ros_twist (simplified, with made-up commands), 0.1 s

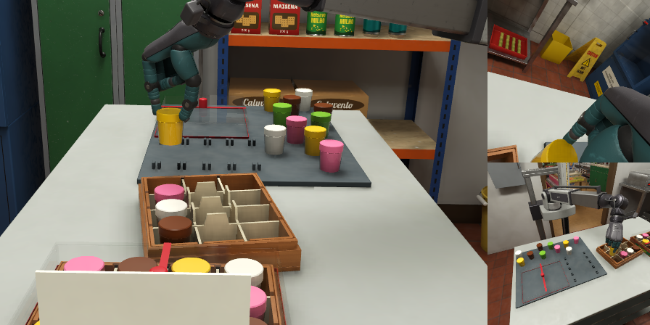R 812 151 1020, 0 -1 -100, 81 -58 0, 15, tips 15 20 122, 16 69 123, 7 32 72, -8 28 65, -17 31 57. Base. Camera 753 1011 1240, -6 -94 -33, -100 5 3

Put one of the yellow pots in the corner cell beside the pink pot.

twist: {linear: {x: 0.013, y: 0.114, z: -0.072}, angular: {x: -0.02, y: -0.02, z: -0.03}}
gripper: {position: 0.000}
thumb: {thumb_x: 0.000, thumb_y: 0.000, thumb_z: 0.000}
index: {index_x: 0.000, index_y: 0.000, index_z: 0.000}
middle: {middle_x: 0.000, middle_y: 0.000, middle_z: 0.000}
ring: {ring_x: 0.000, ring_y: 0.000, ring_z: 0.000}
little: {little_x: 0.000, little_y: 0.000, little_z: 0.000}
cmd_vel: {linear: {x: 0.000, y: 0.000}, angular: {z: 0.00}}
